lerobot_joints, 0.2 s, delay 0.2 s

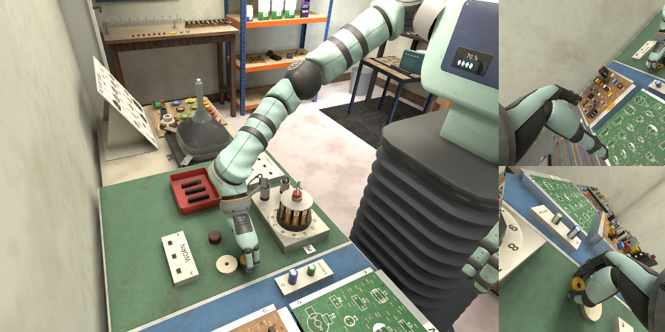R joints 57 20 -64 41 119 -57 -56, 536 -61 14, 0 0 -100, 15 99 0, 22, tips 13 21 104, 20 54 105, 6 56 105. L joints 54 83 -43 139 88 -95 100, 397 244 316, 0 0 -100, -100 0 0, 81, tips 13 10 103, 18 -89 104, 3 -90 105. Torso joints 328. Base. Camera 715 301 562, -36 -72 -59, -90 43 2
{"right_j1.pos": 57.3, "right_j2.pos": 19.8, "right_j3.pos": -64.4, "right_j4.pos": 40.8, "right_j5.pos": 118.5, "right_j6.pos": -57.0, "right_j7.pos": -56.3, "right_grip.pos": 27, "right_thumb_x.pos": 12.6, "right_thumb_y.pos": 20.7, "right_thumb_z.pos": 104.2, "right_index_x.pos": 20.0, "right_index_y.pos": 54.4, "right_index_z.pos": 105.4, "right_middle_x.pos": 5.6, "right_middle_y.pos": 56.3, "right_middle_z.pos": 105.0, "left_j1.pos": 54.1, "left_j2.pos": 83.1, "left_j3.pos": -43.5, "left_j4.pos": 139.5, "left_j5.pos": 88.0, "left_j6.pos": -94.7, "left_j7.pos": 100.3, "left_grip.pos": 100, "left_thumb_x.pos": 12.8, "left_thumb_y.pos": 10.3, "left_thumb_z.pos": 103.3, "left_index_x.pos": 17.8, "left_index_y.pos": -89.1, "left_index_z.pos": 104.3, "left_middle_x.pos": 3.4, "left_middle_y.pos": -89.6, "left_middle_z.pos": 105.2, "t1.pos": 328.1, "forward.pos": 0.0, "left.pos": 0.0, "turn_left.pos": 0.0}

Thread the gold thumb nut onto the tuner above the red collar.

{"right_j1.pos": 58.5, "right_j2.pos": 22.0, "right_j3.pos": -67.5, "right_j4.pos": 44.2, "right_j5.pos": 120.1, "right_j6.pos": -55.8, "right_j7.pos": -54.3, "right_grip.pos": 8, "right_thumb_x.pos": 13.6, "right_thumb_y.pos": 28.8, "right_thumb_z.pos": 103.2, "right_index_x.pos": 19.9, "right_index_y.pos": 50.4, "right_index_z.pos": 104.4, "right_middle_x.pos": 5.6, "right_middle_y.pos": 52.3, "right_middle_z.pos": 104.0, "left_j1.pos": 54.0, "left_j2.pos": 83.0, "left_j3.pos": -43.6, "left_j4.pos": 139.5, "left_j5.pos": 87.8, "left_j6.pos": -94.7, "left_j7.pos": 100.4, "left_grip.pos": 100, "left_thumb_x.pos": 12.8, "left_thumb_y.pos": 10.3, "left_thumb_z.pos": 103.3, "left_index_x.pos": 17.8, "left_index_y.pos": -89.1, "left_index_z.pos": 104.3, "left_middle_x.pos": 3.4, "left_middle_y.pos": -89.6, "left_middle_z.pos": 105.2, "t1.pos": 329.0, "forward.pos": 0.0, "left.pos": 0.0, "turn_left.pos": 0.0}
